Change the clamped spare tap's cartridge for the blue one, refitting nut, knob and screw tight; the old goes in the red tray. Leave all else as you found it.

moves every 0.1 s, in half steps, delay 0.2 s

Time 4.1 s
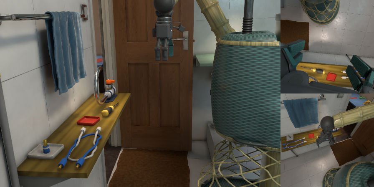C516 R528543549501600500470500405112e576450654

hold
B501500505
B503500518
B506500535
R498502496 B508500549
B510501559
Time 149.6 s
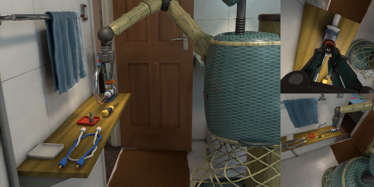C516 R455578629500600500599500513016e542481703

R512504505502392499500e495550541
R509502508502394499500e497548538
R507502510500398500500
R507500508499416498500
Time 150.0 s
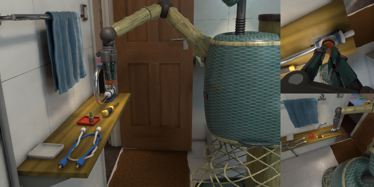C516 R457579631500600501557500582016e542492713

R504500505499442498500
R501500502500470500500
R500500500500492500484
R499500498500500500500
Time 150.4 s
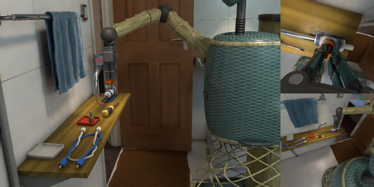C516 R458579632500600500514500599016e542496716

R499500498
hold
R500500500500506500500
R499500496500526500500
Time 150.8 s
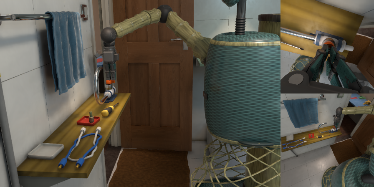C516 R458579632500600500514500599008e542496716

R498500494500550500500e499484488
R495500491500578500500
R493500490500600500500e499462469
R491500490500608500500e500458465
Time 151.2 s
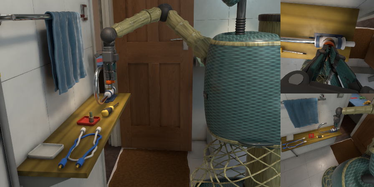C516 R458579631500600500549500587008e541492713

R490500493500608500500e501454460
R488500495500610500500e502452456
R487500498500612500500e503450451
R486500502500612500500e505450446
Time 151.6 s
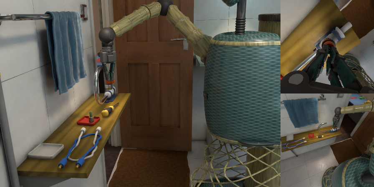C516 R455579629500600500597500523008e542483705

R487500504500612500500e507448444
R490500507502612499500e507448440
R490500509502612499500e508448435
R493500512502612499500e509448431
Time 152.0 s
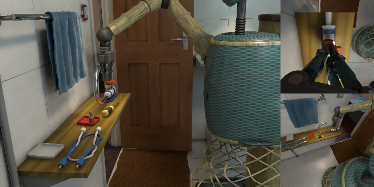C516 R452579629500600499581499441008e543472693

R496500514502614499500e510446426
R500500515502612499500e511448422
R502500514502612499500e511452416
R506500513501612498500
